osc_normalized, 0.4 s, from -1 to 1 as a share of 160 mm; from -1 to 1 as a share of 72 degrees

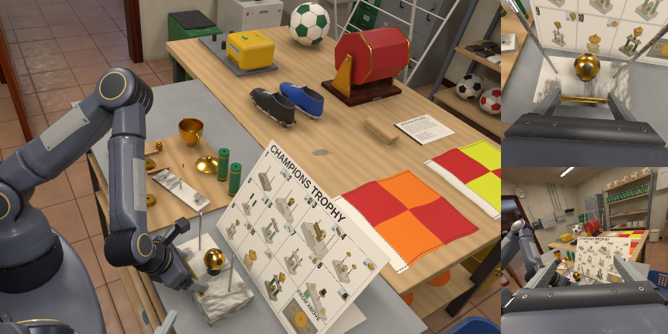R 283 -344 357, 75 66 -7, 65 -75 -12, 110. L 386 -58 73, 61 5 -79, 8 -100 0, 89. Base. Camera 155 -562 876, 44 62 -65, 86 -50 10

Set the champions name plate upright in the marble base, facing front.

[0.003, -0.001, -0.001, 0.000, 0.000, 0.000, -1.00, 0.002, 0.000, -0.001, 0.000, 0.000, 0.000, -0.44, 0.000, 0.000, 0.000]
